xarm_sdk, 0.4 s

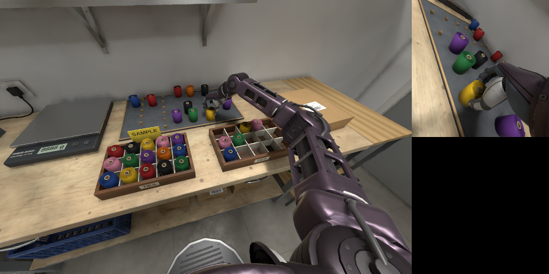R 647 -192 60, 8 5 -100, 82 57 9, 40, tips 13 12 105, 20 64 106, 5 65 105, -8 34 52, -17 33 47. Base. Camera 128 -24 457, 66 -18 -73, -27 -96 0
arm.set_servo_cartesian([646.7, -191.6, 60.4, 174.7, 0.0, 124.9])
arm.set_gripper_position(421)
arm.move_thumb(12.9, 11.9, 104.7)
arm.move_index(19.9, 64.2, 105.5)
arm.move_middle(5.2, 64.7, 105.2)
arm.move_ring(-7.9, 33.9, 51.8)
arm.move_little(-17.1, 33.1, 47.0)
base.move(0.0, 0.0, 0.0)

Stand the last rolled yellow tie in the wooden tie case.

arm.set_servo_cartesian([646.8, -191.4, 82.4, 174.7, 0.0, 124.9])
arm.set_gripper_position(267)
arm.move_thumb(13.8, 27.9, 102.5)
arm.move_index(19.0, 55.9, 104.5)
arm.move_middle(5.2, 56.3, 103.3)
arm.move_ring(-8.4, 33.9, 49.4)
arm.move_little(-17.4, 33.2, 44.6)
base.move(-0.1, 0.0, 0.0)
